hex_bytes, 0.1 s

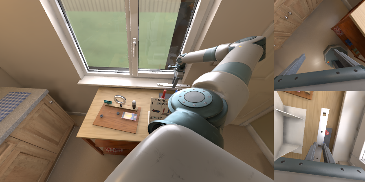R 336 629 665, -1 100 0, 8 0 100, 28. L -529 617 -82, 0 100 0, 63 0 78, 128. Base. Head -51 47. Camera 1673, 0 73 68, 100 0 0

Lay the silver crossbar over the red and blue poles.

7F18128B7800800800FFF8028047FF800800800000800800800800800
